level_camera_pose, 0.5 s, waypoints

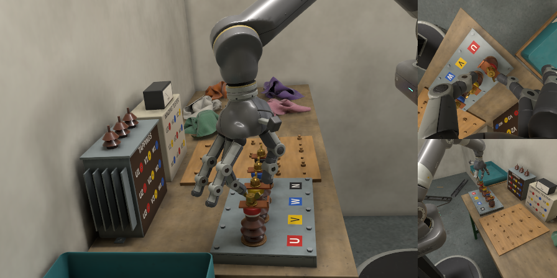R 51 398 797, 5 100 -4, -88 3 -47, 41, tips 0 -33 176, 30 115 164, 0 31 178, -30 116 164. Camera 573, -4 35 94, 99 10 0
R513600449505600496412503453041t500500500i500500500m500500500r500500500

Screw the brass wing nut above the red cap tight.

R510600453501600499406501533045t500498500i500510492m500501500r500509493
